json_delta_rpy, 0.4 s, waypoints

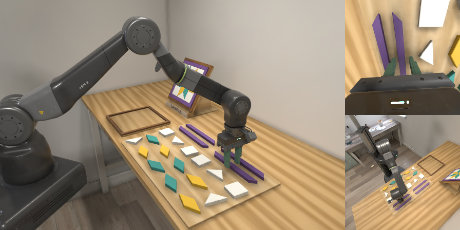R 433 -555 36, 0 0 -100, -80 60 0, 36. Base. Camera -387 -709 584, 83 39 -40, 41 -91 -4

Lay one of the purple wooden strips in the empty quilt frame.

{"arm": {"position": {"x": 0.0, "y": 0.1, "z": -3.5}, "grip": 0.00}, "base": {"forward": -0.1, "left": 0.0, "turn_left": 0.0}}
